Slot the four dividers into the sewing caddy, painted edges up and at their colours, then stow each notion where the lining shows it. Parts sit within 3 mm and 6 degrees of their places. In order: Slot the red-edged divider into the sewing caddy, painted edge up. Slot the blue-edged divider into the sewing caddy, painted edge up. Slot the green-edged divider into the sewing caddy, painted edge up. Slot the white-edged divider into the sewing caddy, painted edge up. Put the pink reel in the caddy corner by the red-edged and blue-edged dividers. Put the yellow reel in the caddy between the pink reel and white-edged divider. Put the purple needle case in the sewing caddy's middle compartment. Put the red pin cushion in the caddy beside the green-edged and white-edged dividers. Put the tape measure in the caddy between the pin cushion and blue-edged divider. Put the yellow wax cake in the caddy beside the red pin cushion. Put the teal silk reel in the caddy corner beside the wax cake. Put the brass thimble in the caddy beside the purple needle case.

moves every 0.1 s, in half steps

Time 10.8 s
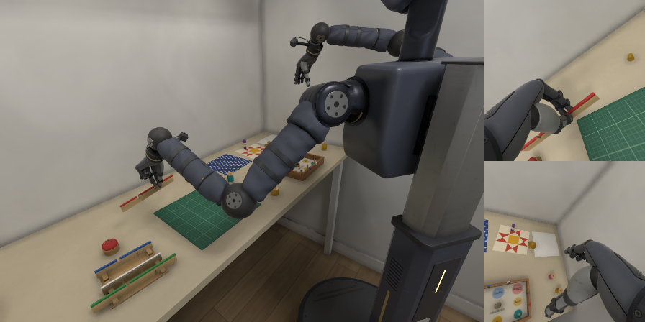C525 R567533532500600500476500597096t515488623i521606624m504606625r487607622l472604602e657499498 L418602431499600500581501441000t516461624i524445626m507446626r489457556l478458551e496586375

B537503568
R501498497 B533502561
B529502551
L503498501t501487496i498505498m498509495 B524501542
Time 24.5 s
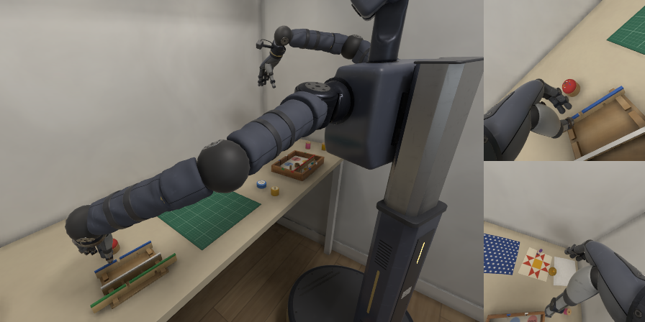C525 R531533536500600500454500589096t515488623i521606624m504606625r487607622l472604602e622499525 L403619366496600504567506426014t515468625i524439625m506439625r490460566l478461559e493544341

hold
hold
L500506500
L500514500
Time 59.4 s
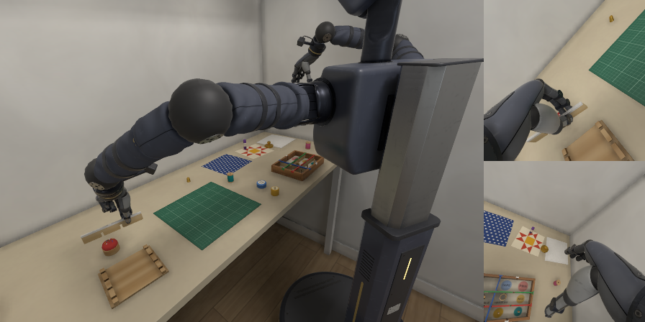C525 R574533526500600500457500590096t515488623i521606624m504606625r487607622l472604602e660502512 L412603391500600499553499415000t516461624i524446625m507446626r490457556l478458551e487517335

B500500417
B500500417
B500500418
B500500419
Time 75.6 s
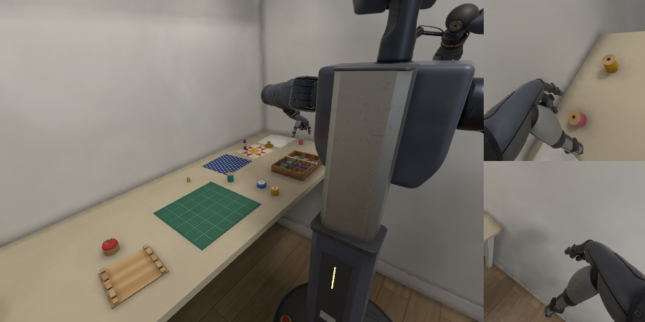C525 R679533473500600500554500584096t515488623i521606624m504606625r487607622l472604602e712502388 L589617591500600501405500469062t515506624i515402625m506456574r490460566l479461560e534543518

L500520500i500517501
L500530500t500489500i500512500
L500530500t500489500i500512500
L500524500t500487500i500507500
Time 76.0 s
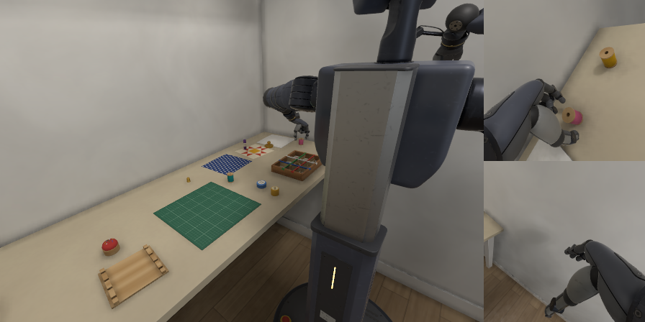C525 R679533473500600500554500584096t515488623i521606624m504606625r487607622l472604602e712502388 L588623591500600501405500469036t515489625i515420625m506456574r490460566l479461560e536547518

L500512500t500495500l500500499
L500504500t500500499i500503500l501500500
L500500500t500498500i500503500
Lt500497500
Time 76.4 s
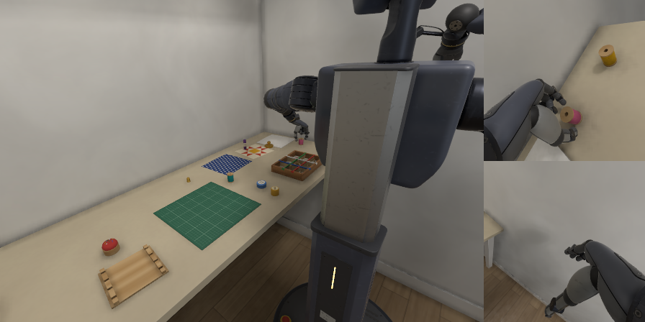C525 R679533473500600500554500584096t515488623i521606624m504606625r487607622l472604602e712502388 L588624591500600501405500469030t515485624i515424625m506456574r490460566l479461560e537548518

Lt500499500
Lt500495499i500506499m500500499r500500499l500500499
Lt500495500i500505500m500500501r500499500l499500500
Lm500500501
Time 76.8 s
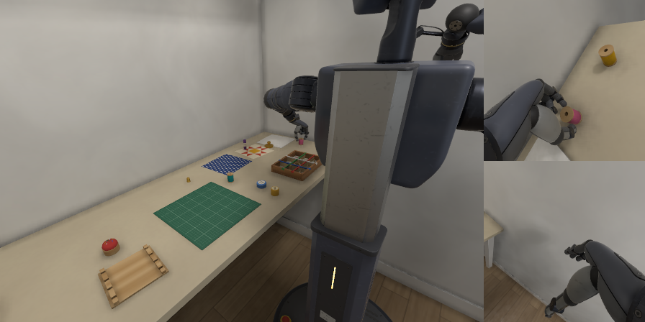C525 R679533473500600500554500584096t515488623i521606624m504606625r487607622l472604602e712502388 L588624591500600501405500469022t515480624i515428625m506457574r490460566l479461559e537548518

Lt500497500i500503500m500500501r500500501l500500501
Lt500496500i500504500
Lt500496500i500504500l501500500
Lt500496500i500504500
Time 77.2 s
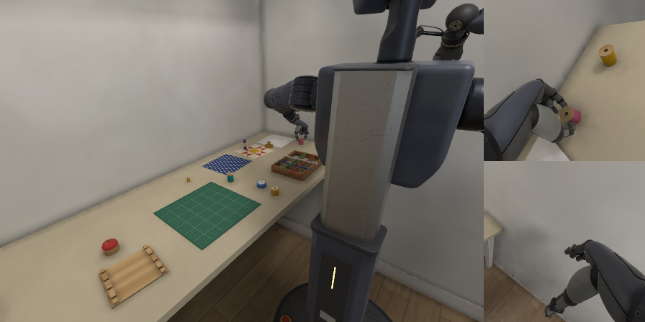C525 R679533473500600500554500584096t515488623i521606624m504606625r487607622l472604602e712502388 L588624591500600501405500469016t515476624i515432625m506457575r490460566l479461560e537548518

Lt500496500i500504500
Lt500496500i500504500
Lt500497499i500503499m500500499r500500499
Lt501492498i501508498m500500497r500500497l500500498
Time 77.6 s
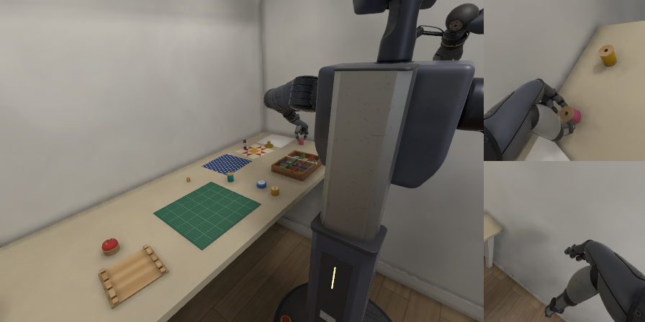C525 R679533473500600500554500584096t515488623i521606624m504606625r487607622l472604602e712502388 L588624591500600501405500469014t515474624i515433625m506457574r490460566l479461560e537548518

Lt501486496i502513496l500500497
L500494500m500500497r500500497
L500482500i501513496m500500497r500500497l501500497
L498462494500502500500m500500497r500500497
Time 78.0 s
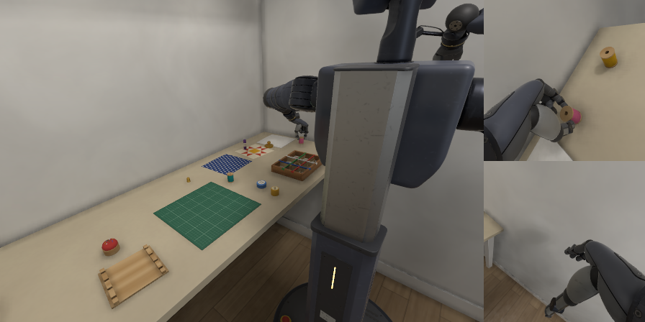C525 R679533473500600500554500584096t515488623i521606624m504606625r487607622l472604602e712502388 L588621591500600501405500469013t515473624i515434625m506456570r490460562l479461556e536547518

L496438483500508500500t502487497m500500497r500500497l501499498e467456500
L491424465500520500500m500500497r500500497l500500498
L486426438497534499500
L481442417497548499500m500500497r500499497l500500498
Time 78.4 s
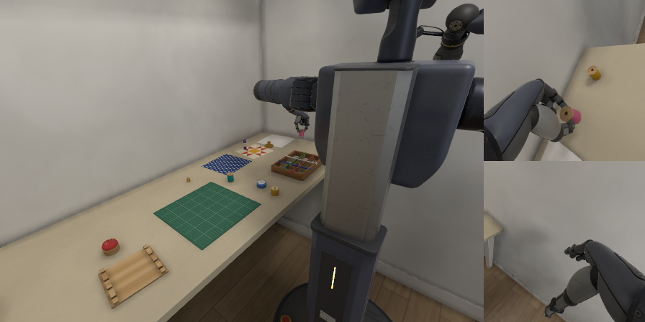C525 R679533473500600500554500584096t515488623i521606624m504606625r487607622l472604602e713502388 L586606581500600500401500488013t515473624i515434625m506456567r491460559l479461554e525537516

L480464403500556500500
L477484396500560500500m500500497l500499498
L476496394497562499500
L478500393497562499500m500499498r499499499l500499499
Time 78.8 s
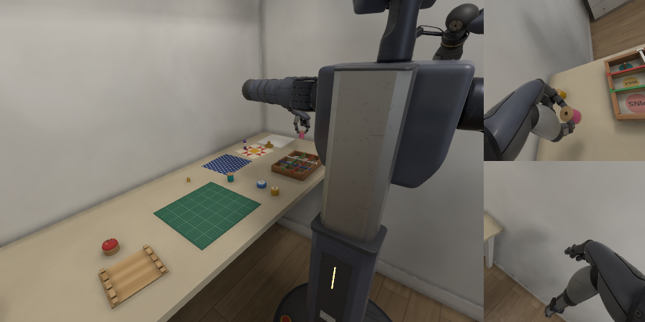C525 R679533473500600500554500584096t515488623i521606624m504606625r487607622l472604602e713502388 L581603558500600501406500533013t515473624i515434625m506456564r491459557l479460552e513535510

L478500393498562501500
L476500394498562501500
L476500394497562499500t501486497r500498499l500499499
L478502393497562499500
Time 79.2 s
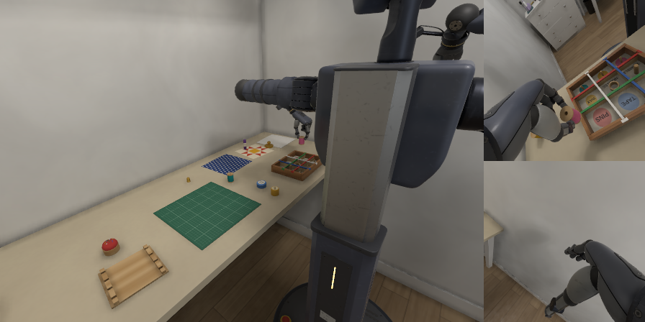C525 R679533473500600500554500584096t515488623i521606624m504606625r487607622l472604602e713502388 L575603535500600501431500572013t515473624i515434625m506455563r490458556l478459551e505534505

L479500394498562501500
L477500396498562501500
L476500394497562499500
L478500393497562499500
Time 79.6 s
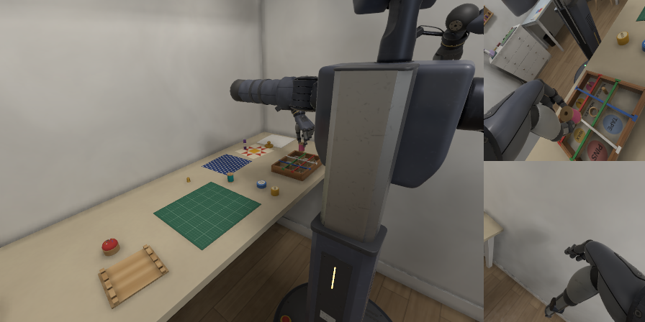C525 R679533473500600500554500584096t515488623i521606624m504606625r487607622l472604602e713502388 L570602512501600501471500596013t515473624i515434625m506455563r490457556l478458551e500534501

L478500393498562501500
L478506400498558501500
L482512414498550501500
L486524435498538501500
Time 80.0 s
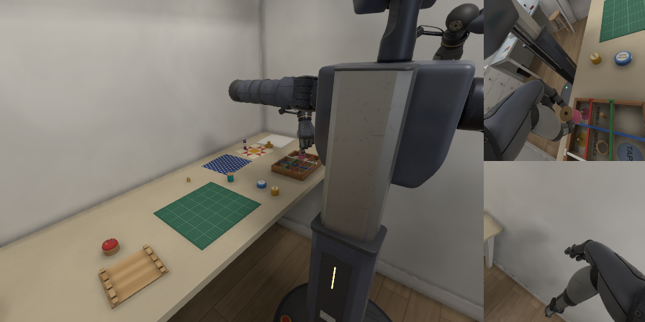C525 R679533473500600500554500584096t515488623i521606624m504606625r487607622l472604602e713502388 L565604491500600501511499599013t515473624i515434625m506455563r490457556l478458551e499534500

L493540459497524499500
L497542481497512499500
L498532494500504500500
L499518498
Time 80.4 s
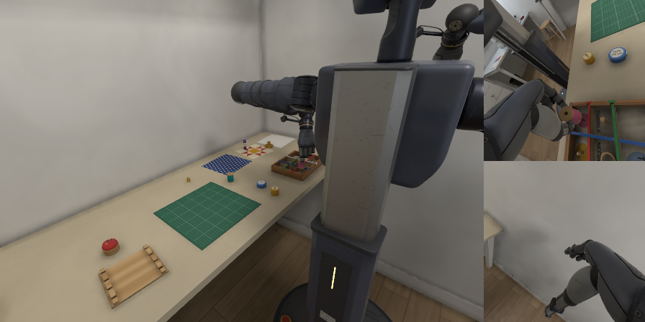C525 R679533473500600500554500584096t515488623i521606624m504606625r487607622l472604602e713502388 L565612487501600500519500598013t515473624i515434625m506455563r490457556l478458551e501536502

L500506500
Le502494503
hold
hold
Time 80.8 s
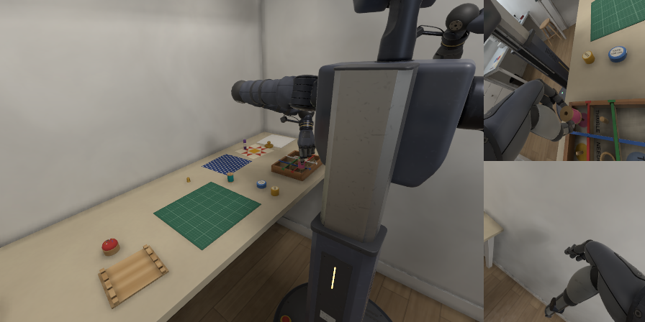C525 R679533473500600500554500584096t515488623i521606624m504606625r487607622l472604602e713502388 L565613487501600500519500598013t515473624i515434625m506455563r490457556l478458551e501535502

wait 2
L498502501
L498504501502500499500
L498506501
L498508501
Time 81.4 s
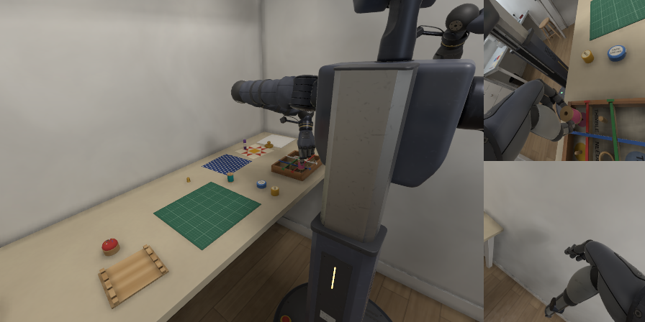C525 R679533473500600500554500584096t515488623i521606624m504606625r487607622l472604602e713502388 L564613488501600501519499598013t515473624i515434625m506455563r490457556l478458551e501535502

L500510500
L500510500
L500510500
L500510500
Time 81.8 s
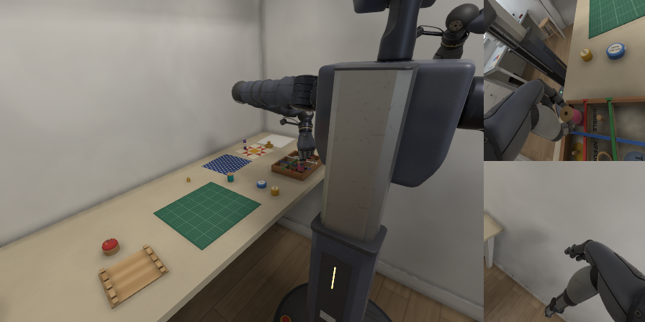C525 R679533473500600500554500584096t515488623i521606624m504606625r487607622l472604602e713502388 L564615488501600501519499598013t515473624i515434625m506455563r490457556l478458551e502536503

L500508500
L500508500
L500510500
L500510500
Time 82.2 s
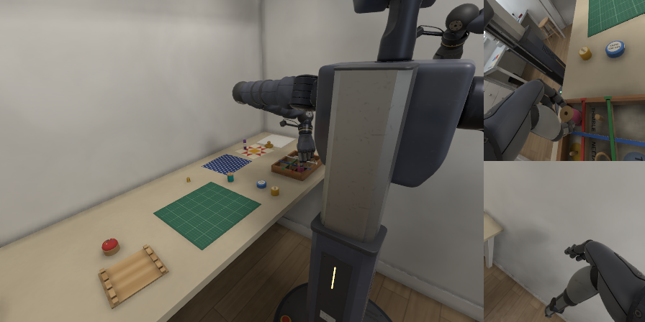C525 R679533473500600500554500584096t515488623i521606624m504606625r487607622l472604602e713502388 L564618488501600501519499598013t515473624i515434625m506455563r490457556l478458551e503536503

L502510499
L502510499
L500508500
L498508501
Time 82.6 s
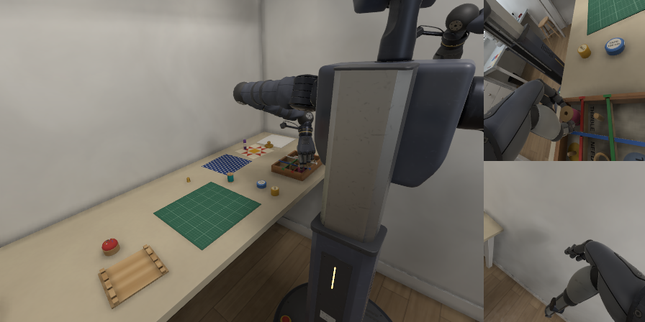C525 R679533473500600500554500584096t515488623i521606624m504606625r487607622l472604602e713502388 L565620488501600501519499598013t515473624i515434625m506455563r490457556l478458551e503537504

L500510500
L500510500
L500506500
hold
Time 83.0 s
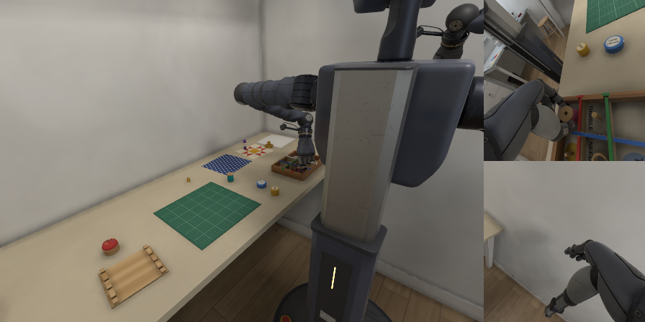C525 R679533473500600500554500584096t515488623i521606624m504606625r487607622l472604602e713502388 L564622488501600501519499598013t515473624i515434625m506455563r490457556l478458551e504538504

L500502500
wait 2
Lt500493498i501507498
L500500500t499500500i500501500
L500498500t500502500i500499500
L500496500t500503500i500497500
L500488500t500503500i500496500
L501474502
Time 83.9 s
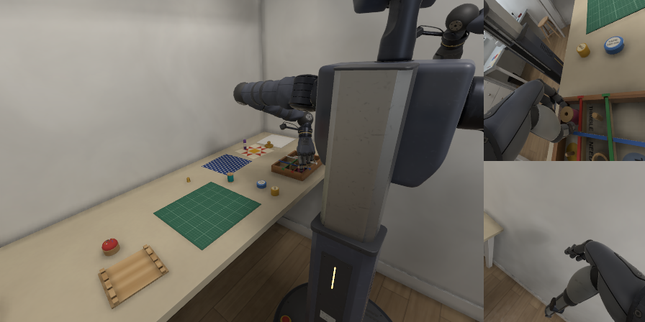C525 R679533473500600500554500584096t515488623i521606624m504606625r487607622l472604602e713502388 L564621488501600501519499598018t514476624i515431625m506455563r490457556l478458551e503537504

L506456506500496500500t500502500m500501503r500502502l500501502
L513446516500490500500t501502500m500501507r500501504l500501503
L526456540501480502500t501501500i500499500m500501508r500502507l501502506
L542474564501468502500m500500506l501501503
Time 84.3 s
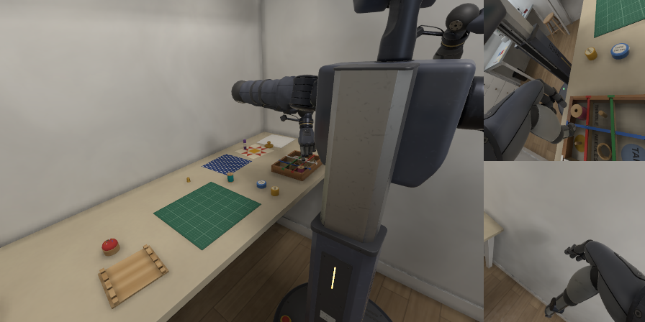C525 R679533473500600500554500584096t515488623i521606624m504606625r487607622l472604602e713502388 L568611492501600501511499599020t515478624i515429625m506457569r490458560l478460554e502535503

L555490581500458500500m500500505r500500504
L562498595500452500500m500500502r500500502l500500502
L565500599500448500500m500500502r500500502
L566500598500448500500e545506528
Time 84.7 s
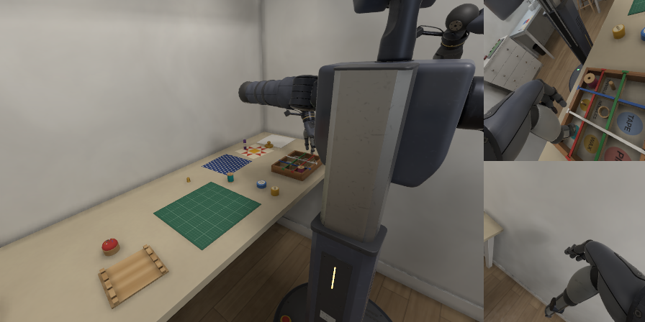C525 R679533473500600500554500584096t515488623i521606624m504606625r487607622l472604602e713502388 L581609512500600501475499597021t515478624i515428625m506457573r490459564l478460557e510537508

L565500599500450500500r500500502l500500502e550502529
L565500599502450499500m500500501r500501501
L566502598502448499500r500501501
L565502599502448499500
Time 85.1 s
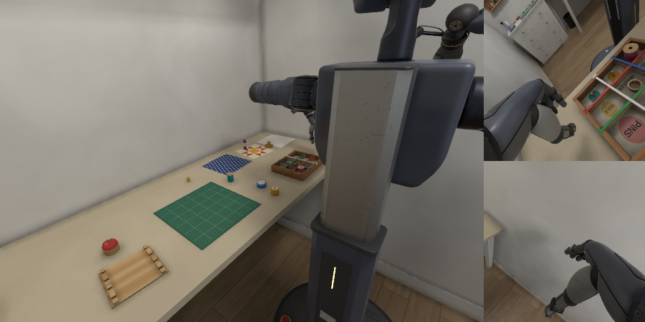C525 R679533473500600500554500584096t515488623i521606624m504606625r487607622l472604602e713502388 L594609531500600500444500583021t515478624i515428625m506457574r490460566l478460559e522539514

L565502599502448499500l501501501
L563502597503450501500e563506519
L561502589503454501500e568504520
L555506581502458499500e564508513
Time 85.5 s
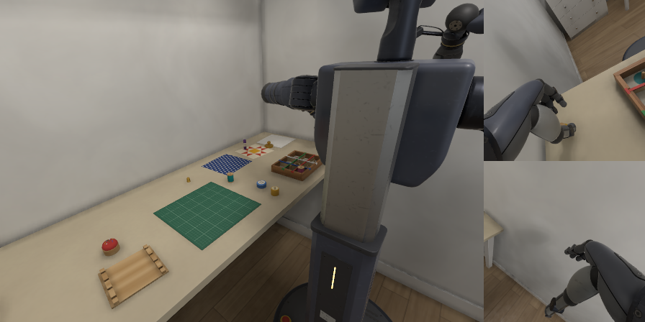C525 R679533473500600500554500584096t515488623i521606624m504606625r487607622l472604602e713502388 L610609555500600500415500552021t515478624i515428625m507457574r490460566l479461560e536541519

L538522559502468499500
L521534536503480501500
L509534518
L503526505
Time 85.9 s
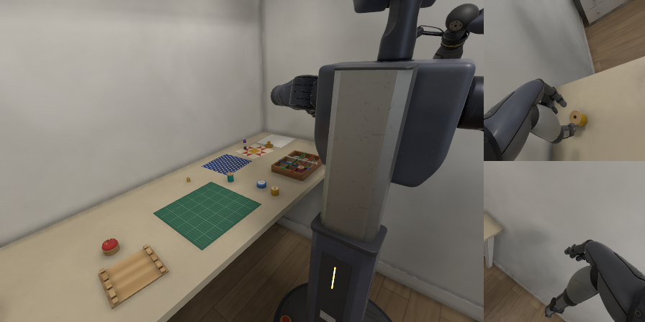C525 R679533473500600500554500584096t515488623i521606624m504606625r487607622l472604602e713502388 L616615564500600500407500537021t515478624i515428625m507457574r490460566l479461560e545545520

L500514500500500500500
hold
L499500498
hold
Lt500503500i500497500
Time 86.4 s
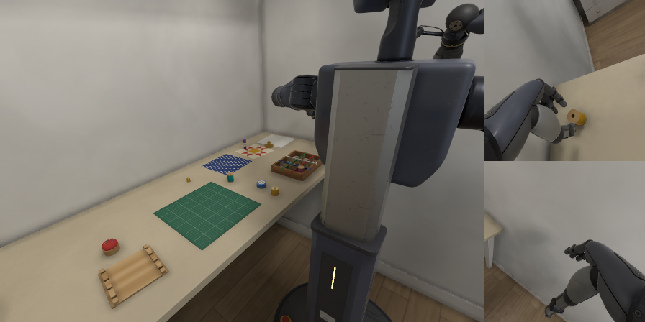C525 R679533473500600500554500584096t515488623i521606624m504606625r487607622l472604602e713502388 L616617564500600500407500537021t515478624i515428625m507457574r490460566l479461560e546546520

L500506500
L502514499t500503500
L503524498
L502530499502500499500
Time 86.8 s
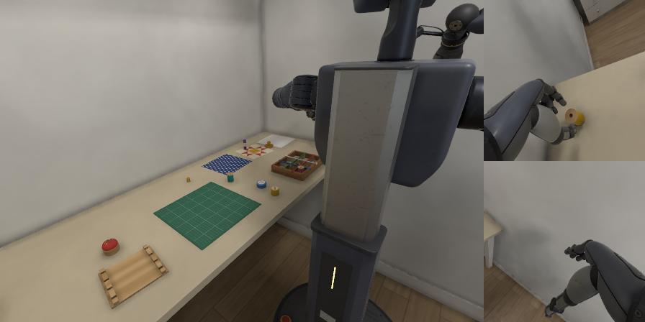C525 R679533473500600500554500584096t515488623i521606624m504606625r487607622l472604602e713502388 L616620564500600500407500537025t515481624i515425625m506457574r490460566l479461560e547548519

L502526499
L502518499
L501508502
hold
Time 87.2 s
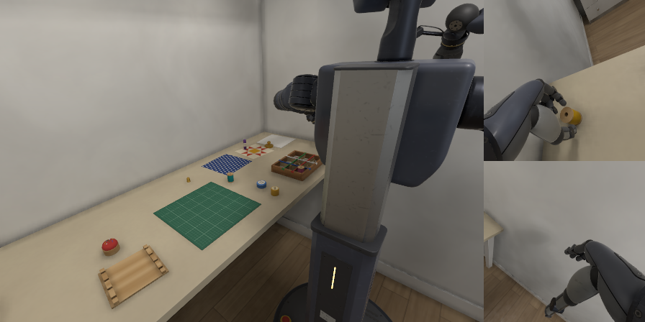C525 R679533473500600500554500584096t515488623i521606624m504606625r487607622l472604602e713502388 L616624564500600500407500537025t515481624i515425625m506457574r490460566l479461560e549550519

hold
hold
Lt500494500i500504500
hold
Li500504500
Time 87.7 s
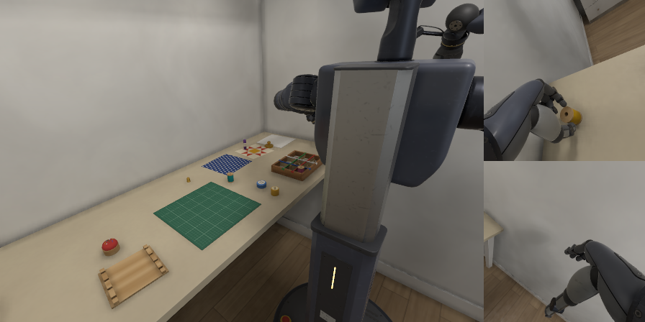C525 R679533473500600500554500584096t515488623i521606624m504606625r487607622l472604602e713502388 L616624564500600500407500537019t515477624i515428625m506457574r490460566l479461560e549550519

Lt500495500i500504500
Lt500496500i500504500
Lt500496500i500504500
Lt500496500i500504500
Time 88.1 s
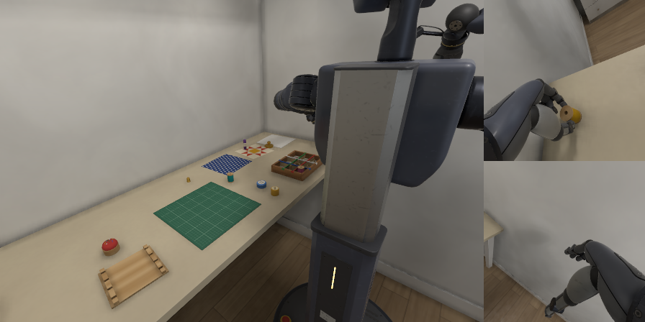C525 R679533473500600500554500584096t515488623i521606624m504606625r487607622l472604602e713502388 L616624564500600500407500537014t515473625i515431625m507457574r490460566l479461560e549550519

Lt500498499i500502499
Lt501492498i501507498m500500498r500499498l500499498
Lt501487496i502513496m500500497r500500497l500500497
L499494498t501486496i502513497l501500497
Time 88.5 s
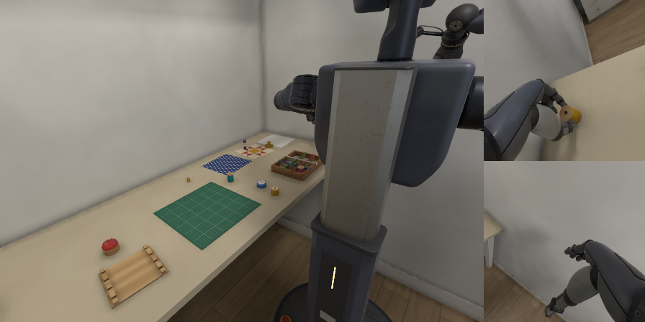C525 R679533473500600500554500584096t515488623i521606624m504606625r487607622l472604602e713502388 L616624564500600500407500537012t515471624i515433625m507457572r490460564l479461558e549550519

L499482498m500500497r500500497l501500497
L497462495500504500500t501488497m500500497r500500497
L491438487500508500500i502513497m500500497l500500498e473464506
L481424467500520500500m500500497r500500497l500500498e456456502
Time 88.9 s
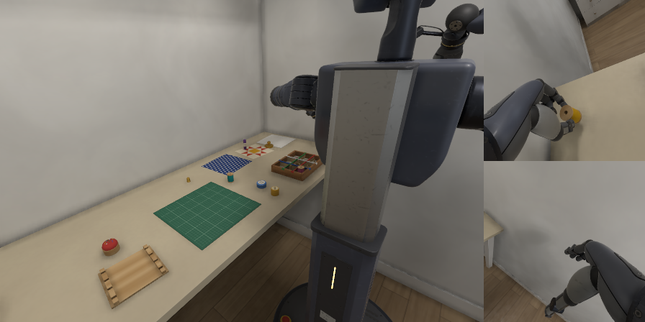C525 R679533473500600500554500584096t515488623i521606624m504606625r487607622l472604602e713502388 L615614562500600501409500542012t515471624i516433625m507457568r490460561l479461555e544546520

L464426442500534500500e440460496
L451442422498546501500m500500497r500499497l500499498e440472492
L441466410498556501500e442478488
L439484403497560499500m500500497l500499498
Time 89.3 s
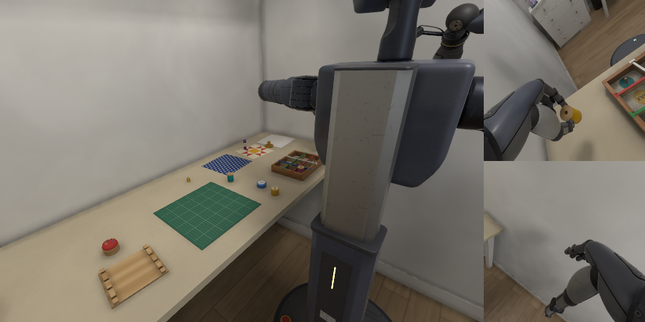C525 R679533473500600500554500584096t515488623i521606624m504606625r487607622l472604602e713502388 L604603544500600501430499572012t515471624i516433625m507457565r491459558l479460553e531538518

L438496402497562499500m500499498r499499498
L438500402498562501500
L437500400498562501500
L437500400498562501500m500499499r500498499l500499499
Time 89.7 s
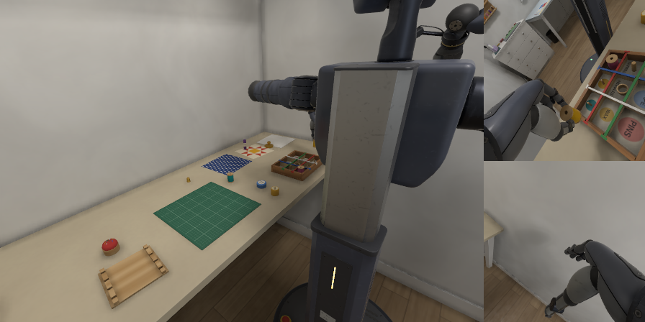C525 R679533473500600500554500584096t515488623i521606624m504606625r487607622l472604602e713502388 L590603523501600501470499595012t515471624i516433625m507456564r490459556l479459551e519537514

L437500400498562501500e465490482
L442506407498558501500
L448512417498552501500
L460526435498540501500
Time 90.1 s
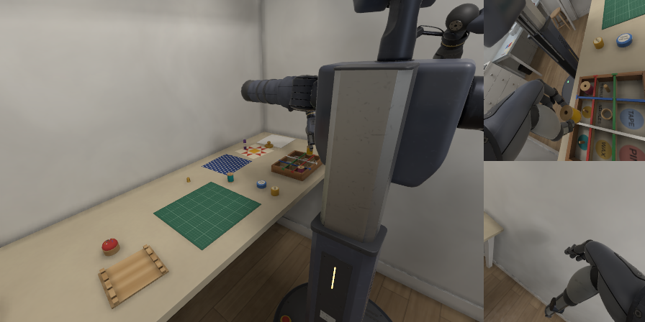C525 R679533473500600500554500584096t515488623i521606624m504606625r487607622l472604602e713502388 L578605504501600501511499599012t515471624i516433625m507455563r490457556l478458551e512536510

L477540460498524501500
L488542482498512501500
L496532493
L499518498
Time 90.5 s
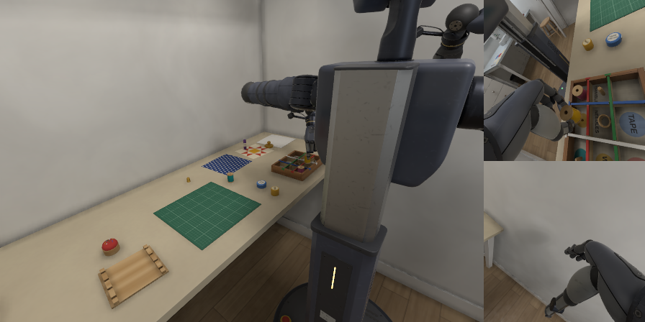C525 R679533473500600500554500584096t515488623i521606624m504606625r487607622l472604602e713502388 L575612500500600500519500598012t515471624i516433625m507455563r490457556l478458551e512538509

hold
L500500500
hold
hold
L501502502497500499500
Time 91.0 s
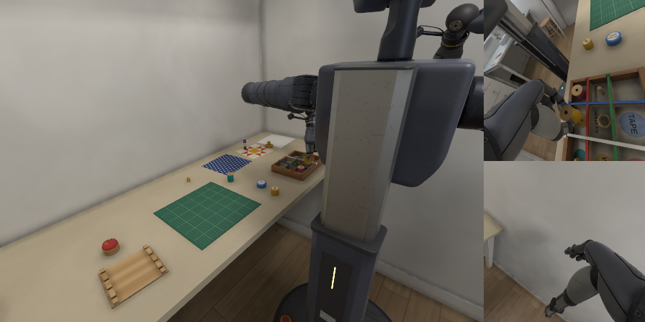C525 R679533473500600500554500584096t515488623i521606624m504606625r487607622l472604602e713501388 L575613500500600500519500598012t515471624i516433625m507455563r490457556l478458551e512538509

L503504505
L503506505497500499500
L503508501497500499500
L502510499
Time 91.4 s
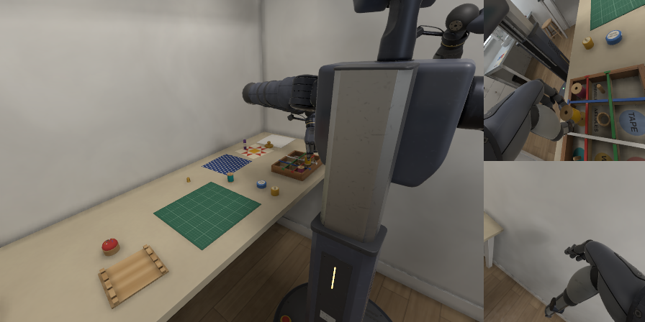C525 R679533473500600500554500584096t515488623i521606624m504606625r487607622l472604602e713501388 L576614500501600498519502598012t515471624i516433625m507455563r490457556l478458551e513539510

L500512500
L500512500
L500510500
L500510500t502488497
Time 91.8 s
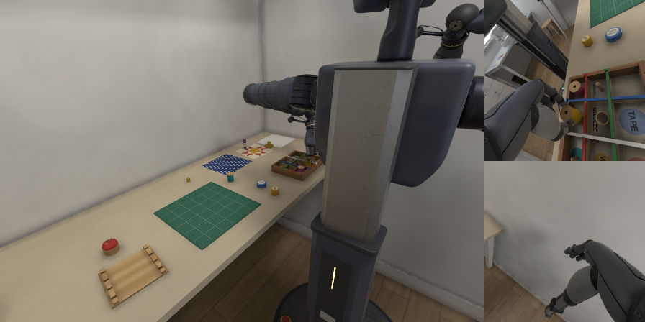C525 R679533473500600500554500584096t515488623i521606624m504606625r487607622l472604602e713501388 L576617501501600498519502598012t515471624i516433625m507455563r490457556l478458551e514540510

L500510500
L500510500
L500510500
L499510498
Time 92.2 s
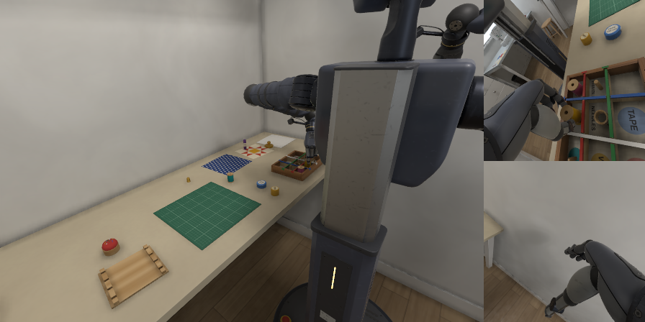C525 R679533473500600500554500584096t515488623i521606624m504606625r487607622l472604602e713501388 L576619501501600498519502598012t516471624i516433625m507455563r490457556l478458551e514541511

L499510498
L500510500
L500510500
L500508500
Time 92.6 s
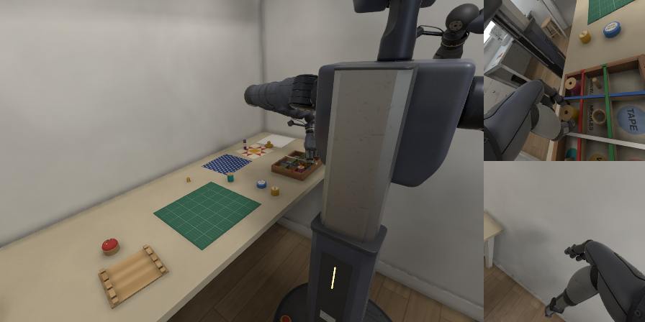C525 R679533473500600500554500584096t515488623i521606624m504606625r487607622l472604602e713501388 L576621501501600498519502598012t516471624i516433625m507455563r490457556l478458551e515542511

L500504500
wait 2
L500500500t500494499i500506499
Lt500499500i500501500
L500498500t500502500i500499500
L500496500t500503500i500497500
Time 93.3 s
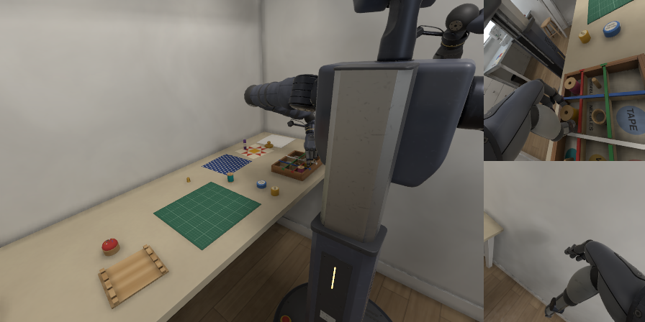C525 R679533473500600500554500584096t515488623i521606624m504606625r487607622l472604602e713502388 L576622501501600498519502598015t516473624i516431625m507455563r490457556l478458551e515542511

L500486500
L498472504500496500500i500499500
L487454513500486500500t500502500m500501504r500501504l500501503
L473444525500474500500m500501506
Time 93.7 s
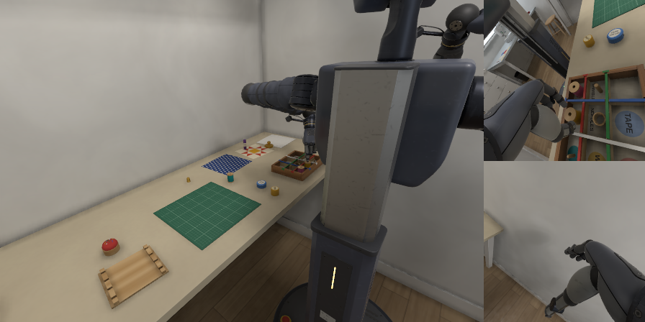C525 R679533473500600500554500584096t515488623i521606624m504606625r487607622l472604602e713502388 L574614503501600498512502599018t516475624i516430625m507456565r490458558l478459552e512539509

L460454541500460500500t499502500r500502507l501502506
L448472556500448500500m500500506l500501503
L442490562500440500500i499500500m500500506r500500503
L441498563501438502500r500500502l500500502
